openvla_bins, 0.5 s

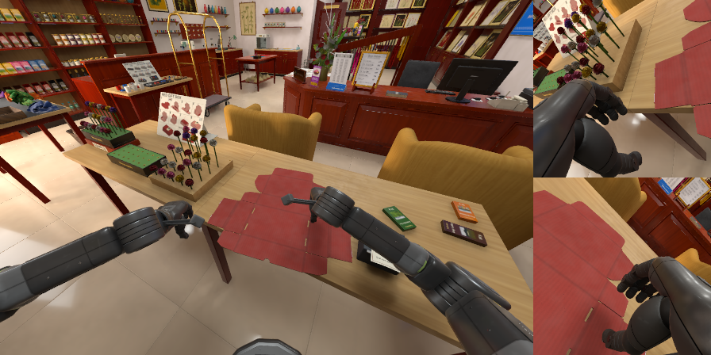R 160 114 610, 4 66 75, 20 -74 64, 52, tips 15 13 125, 21 80 125, 4 80 125, -13 81 122, -28 83 109. L -253 152 567, -2 66 75, 14 75 -65, 52, tips 15 -13 124, 21 -80 126, 4 -81 125, -12 -81 122, -28 -83 110. Base. Head 2 38. Camera 1399, 0 -77 -64

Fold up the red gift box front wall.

127 127 130 127 128 128 139 128 128 128 128 128 128 128 128 128 128 128 128 128 128 128 127 127 131 127 128 128 139 128 128 128 128 128 128 128 128 128 128 128 128 128 128 128 117 119 136 128 128
